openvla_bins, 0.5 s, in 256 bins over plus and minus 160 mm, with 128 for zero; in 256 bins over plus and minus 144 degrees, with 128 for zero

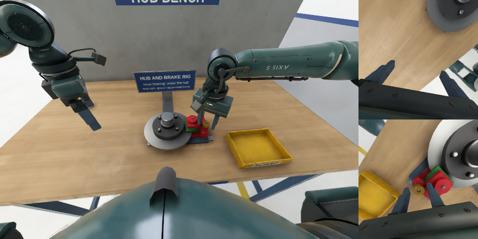R 100 14 436, 0 69 73, -88 -34 32, 41. L -260 -18 356, 0 70 72, 57 59 -57, 110. Base. Head -5 46. Camera 412, 0 -69 -72

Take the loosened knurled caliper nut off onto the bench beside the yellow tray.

128 129 128 128 164 167 96 128 128 128 128 128 128 255 128 128 128 128 128
